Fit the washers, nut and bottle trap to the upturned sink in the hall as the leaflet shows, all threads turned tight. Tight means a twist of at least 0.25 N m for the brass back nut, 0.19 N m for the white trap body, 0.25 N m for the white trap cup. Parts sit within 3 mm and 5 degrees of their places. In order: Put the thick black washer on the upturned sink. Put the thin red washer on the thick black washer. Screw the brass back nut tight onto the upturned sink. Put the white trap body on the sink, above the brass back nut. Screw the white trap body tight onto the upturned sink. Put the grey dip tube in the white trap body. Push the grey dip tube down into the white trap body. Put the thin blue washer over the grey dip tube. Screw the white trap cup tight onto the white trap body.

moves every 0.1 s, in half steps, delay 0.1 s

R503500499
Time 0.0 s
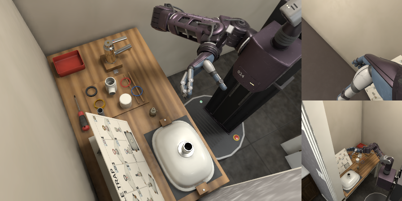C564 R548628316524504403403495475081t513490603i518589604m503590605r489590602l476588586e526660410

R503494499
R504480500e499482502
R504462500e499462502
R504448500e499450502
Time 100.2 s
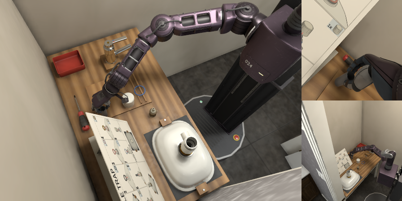C564 R464738348500600500411500455021t513520604i521553605m505554605r492534551l482533546e526668405

R502480501r500500498l500500498
R504474501
R504472501r499500498l500501498
R503472499
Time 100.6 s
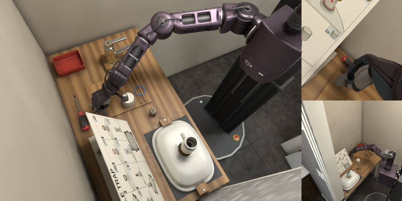C564 R464734348500600500411500455021t513520604i521553605m505554605r492534549l482533544e525665406

R503476499
R503484499m500491497r500501499l500501499
hold
R503496499
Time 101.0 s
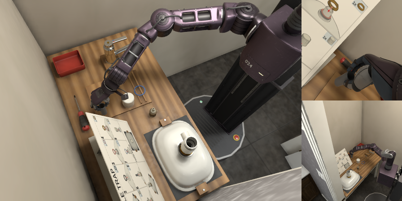C564 R463730348500600500411500455021t513520604i521553605m506554605r492534548l482535543e525663407

hold
Rr500501499
hold
R507488498
R515472495500496500500
R530452488502490501500
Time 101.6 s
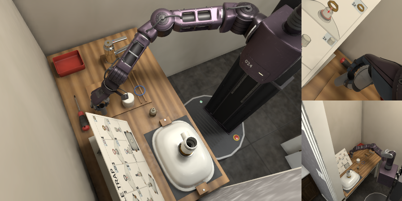C564 R464730347500600500411500455021t513520604i521553605m506555606r492535547l482535542e525662407

R552434478502480501500
R572420466500472500500
R587412459500466500500t502519495i498491497m499490496r500501500e502446529
R598410455500462500500t502521494i498490497m499489496
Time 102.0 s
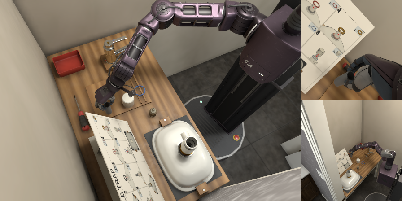C564 R472718343500600500417500445021t513520604i521553605m506555606r492535547l482535542e524656413

R605412451500458500500t502523492i497489496m499487495
R609414448500456500500t502524492i497488496
R611418449500456500500
R614424446501456498500e505462487
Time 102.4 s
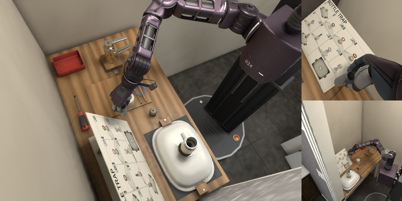C564 R492701334499600500435499424020t513521604i520553605m505554606r492536547l482535542e525646416

R617430443501454498500e506460474
R621438440502452501500
R623448439500450500500
R626462438500448500500
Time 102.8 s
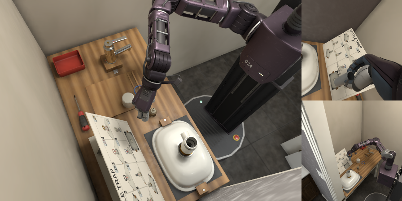C564 R514687323498600500461499408020t513521604i520553605m505554606r492536547l482535542e526639412

R628480439500448500500e507488440
R625492440500450500500e509492435
R615500444500454500500t502522493i499489496m499488495e511496435
R599504451500460500500t502520494i499490497m500490496e511502440
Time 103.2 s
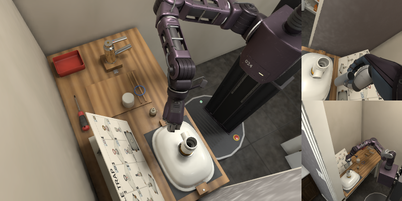C564 R538682311498600500495500400020t513521604i520553605m505554606r492536547l482535542e528636401

R580510461498468499500t501519495i498491497m500490496e511508446
R556514473499478497500t501518495i498492497e507508466
R529520486499488497500e503510482
R513518494500494500500i499492498m500491496e500512489
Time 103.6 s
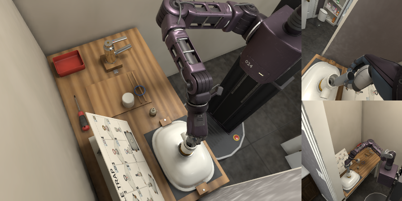C564 R554684303498600499518499402021t513520605i520553605m505554606r492536547l482535542e530637390

R504512500e499508497
hold
hold
hold
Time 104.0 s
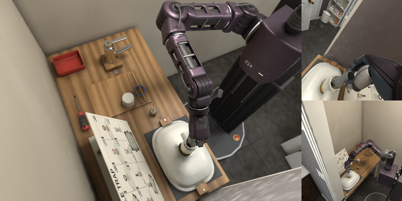C564 R556686303498600499520499402021t513520604i521553606m506554606r492536547l482535542e530638389

R503510499
R503524499
R504534500
R504534500
